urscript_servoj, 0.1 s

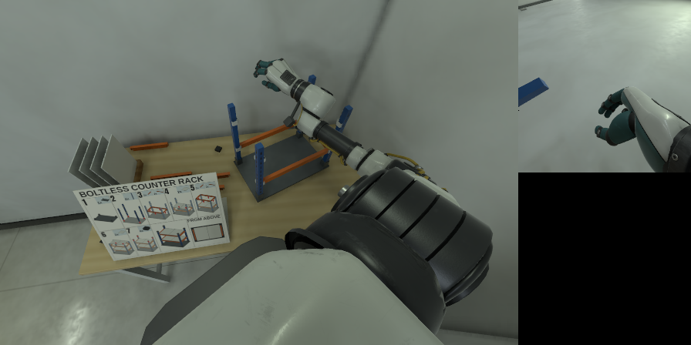R joints -4 50 91 4 14 27, 546 -456 390, 88 -4 -48, 46 36 81, 23, tips 15 28 125, 23 65 126, 6 66 125, -10 40 66, -21 39 60. Torso joints 461. Base. Head -38 57. Camera 45 -49 809, 42 -33 -84, -62 -78 0
servoj([-0.0711, 0.8739, 1.5904, 0.0640, 0.2377, 0.4685])
rq_move(194)
set_thumb([0.015, 0.028, 0.125])
set_index([0.023, 0.065, 0.126])
set_middle([0.006, 0.066, 0.125])
set_ring([-0.010, 0.040, 0.066])
set_little([-0.021, 0.039, 0.060])
set_torso([0.461])
set_base([0.000, 0.000, 0.0000])
set_head([-0.6707, 0.9989])

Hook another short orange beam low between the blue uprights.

servoj([-0.0769, 0.8788, 1.5931, 0.0501, 0.2557, 0.4828])
set_thumb([0.015, 0.027, 0.125])
set_middle([0.006, 0.066, 0.126])
set_base([0.000, 0.000, 0.0003])
set_head([-0.6722, 0.9965])
